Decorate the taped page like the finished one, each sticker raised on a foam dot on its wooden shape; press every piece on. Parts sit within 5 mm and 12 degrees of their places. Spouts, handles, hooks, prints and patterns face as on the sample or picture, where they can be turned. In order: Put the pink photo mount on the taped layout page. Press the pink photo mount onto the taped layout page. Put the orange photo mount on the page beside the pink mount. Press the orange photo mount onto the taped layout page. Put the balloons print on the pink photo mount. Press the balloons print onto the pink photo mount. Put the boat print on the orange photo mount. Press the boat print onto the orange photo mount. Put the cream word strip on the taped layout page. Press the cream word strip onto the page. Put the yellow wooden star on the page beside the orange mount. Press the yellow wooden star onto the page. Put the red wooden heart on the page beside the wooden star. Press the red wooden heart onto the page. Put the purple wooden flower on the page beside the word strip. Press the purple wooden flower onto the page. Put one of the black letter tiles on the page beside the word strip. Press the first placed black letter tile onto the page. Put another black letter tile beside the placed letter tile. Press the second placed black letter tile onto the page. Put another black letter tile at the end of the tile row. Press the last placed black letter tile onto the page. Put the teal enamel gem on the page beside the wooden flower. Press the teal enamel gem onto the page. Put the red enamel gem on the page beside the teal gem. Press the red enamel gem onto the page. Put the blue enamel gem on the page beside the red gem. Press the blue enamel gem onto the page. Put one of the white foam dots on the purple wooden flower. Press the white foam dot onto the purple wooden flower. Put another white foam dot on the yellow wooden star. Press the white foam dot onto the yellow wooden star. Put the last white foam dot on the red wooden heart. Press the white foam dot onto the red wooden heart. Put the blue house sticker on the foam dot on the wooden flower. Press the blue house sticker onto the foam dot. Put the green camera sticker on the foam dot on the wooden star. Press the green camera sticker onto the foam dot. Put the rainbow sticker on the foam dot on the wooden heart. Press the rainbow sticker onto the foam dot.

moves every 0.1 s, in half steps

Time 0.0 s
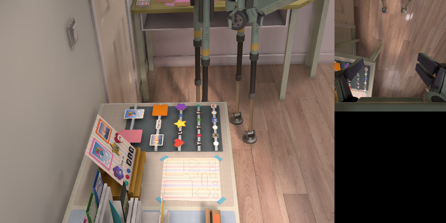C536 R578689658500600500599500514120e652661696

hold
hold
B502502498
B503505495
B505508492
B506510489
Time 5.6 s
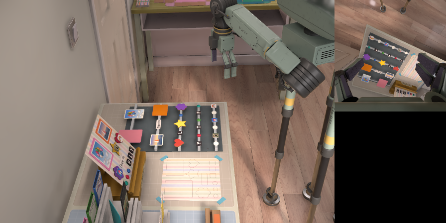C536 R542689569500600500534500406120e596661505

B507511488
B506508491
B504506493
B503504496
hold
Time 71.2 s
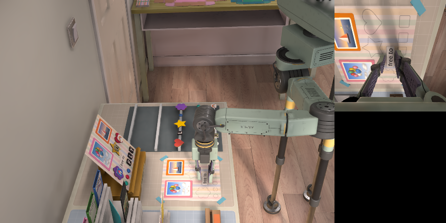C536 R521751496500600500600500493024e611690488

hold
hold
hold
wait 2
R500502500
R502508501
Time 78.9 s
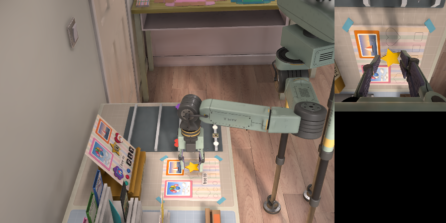C536 R510747504500600500600500494050e599690489

R501526489
R501520498
R500516500
R500512500
R500508500
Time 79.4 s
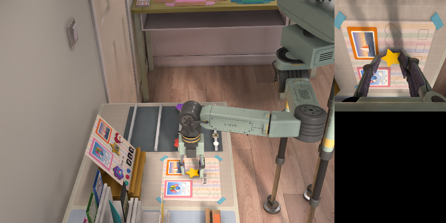C536 R511752503500600500600500494050e600693489

hold
hold
hold
R499500502500500500510
R500500500500500500507
R500500500
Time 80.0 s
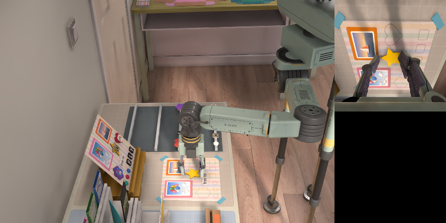C536 R511752503500600500600500494056e600693489

hold
R500496500
R500490500
R520486500501500494500
R554486497500500480500
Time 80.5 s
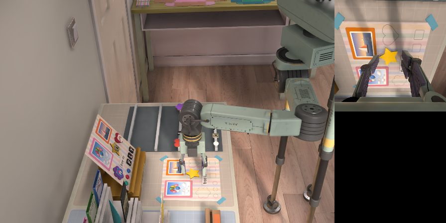C536 R514750503504600500600496494057e600691489

R562492496499500478500
R532504497
R509514500
R499518502
R497516501
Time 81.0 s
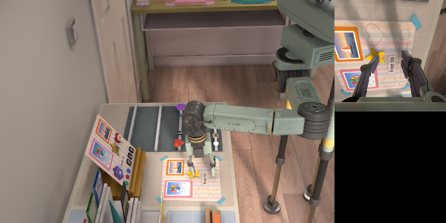C536 R520751503511599500599489494057e602690489

hold
hold
hold
hold
R502498501
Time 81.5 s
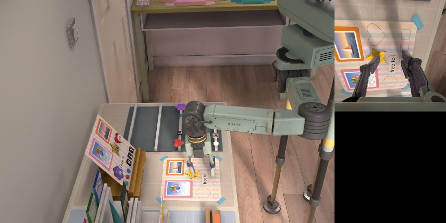C536 R519751503510599500599490494057e602690489

R500488500
R499478502499500511500
R497472505501500522489
R493468519500500518500
R481466535
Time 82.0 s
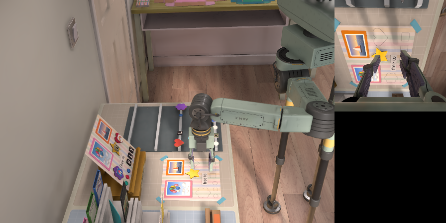C536 R518745506500600500600500494046e608689489

R469472556
R462480573
R457490579
R456496581
R458502580
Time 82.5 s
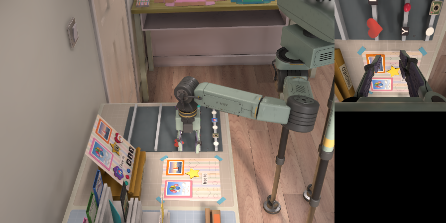C536 R508741525500600500600500494046e593685491

R461504574
R465506565
R473510554
R480512539
R486512526
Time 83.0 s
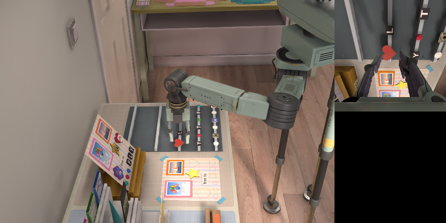C536 R500743540500600500600500494046e579684495

R494508513
hold
hold
hold
R498512499500502500500
R498524499
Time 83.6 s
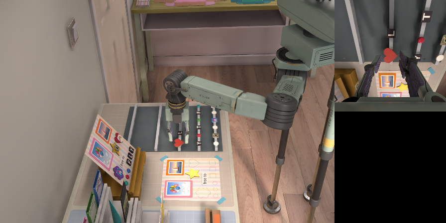C536 R500745541500600500600500494046e578685496

R500524500
R501514498
hold
R500502500
R500500500500500500483
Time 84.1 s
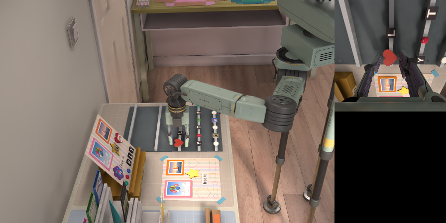C536 R500748541500600500600500493046e578687495

hold
R500500500
hold
hold
hold
R500498500
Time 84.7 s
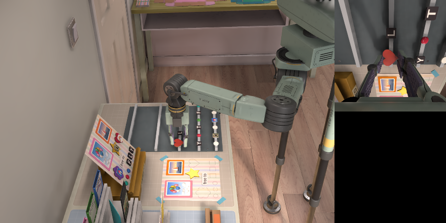C536 R500748541500600500600500493036e578687495

R500492500
R500484500
R500478500
R500476500
R500484500
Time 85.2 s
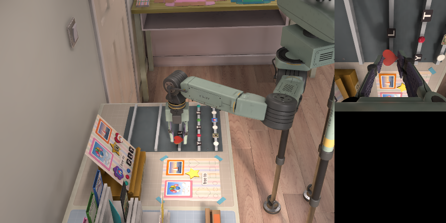C536 R500744541500600500600500493036e578685496

hold
hold
R508494488
R515490472
R525490450
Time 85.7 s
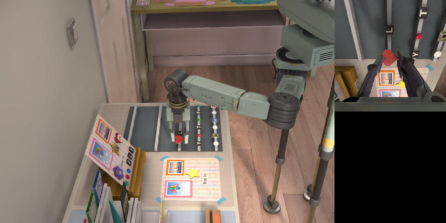C536 R502742537500600500600500493036e583684494

R534494436
R540502428500502500500
R542512425
R534524436
R524534454
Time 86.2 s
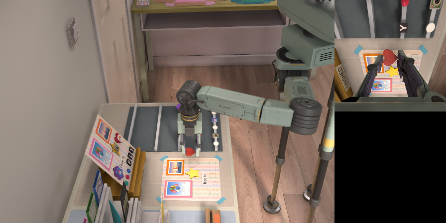C536 R511744520500600500600500493036e597687490

R514534475500502500500
R505528489
R502522496
R501516498
R500512500
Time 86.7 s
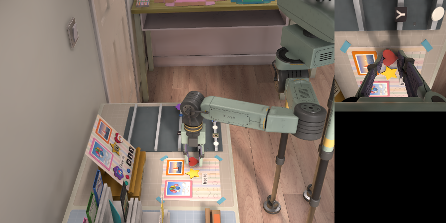C536 R513751517500600500600500492036e599691489

R500508500
hold
hold
hold
R500500500500500500510
